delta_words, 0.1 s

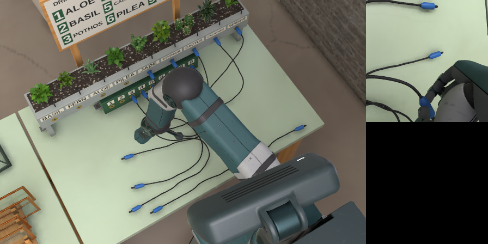R -123 1585 712, 15 72 68, -71 56 -43, 2, tips 18 34 106, 19 57 109, 7 45 62. Base. Camera 1684, -1 91 42, 100 1 0

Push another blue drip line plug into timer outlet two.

R left 46 down 34 away 24 ccw 2 close 2t502517490i504482487m500499501 B500500500
